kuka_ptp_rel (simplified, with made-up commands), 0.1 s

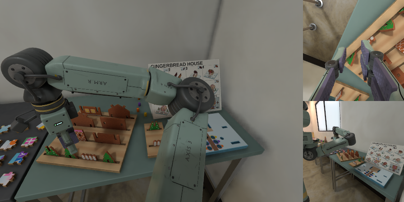R joints 39 107 -64 118 -62 103 -27, 563 158 186, -1 0 -100, 91 41 0, 26. Torso joints 613. Base. Camera 242 -20 540, 80 -19 -57, -23 -97 0

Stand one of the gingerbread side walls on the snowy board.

PTP_REL {A1 1.32, A2 -0.03, A3 -1.81, A4 -1.88, A5 -1.31, A6 -0.66, A7 3.02}
GRIP(23.2)
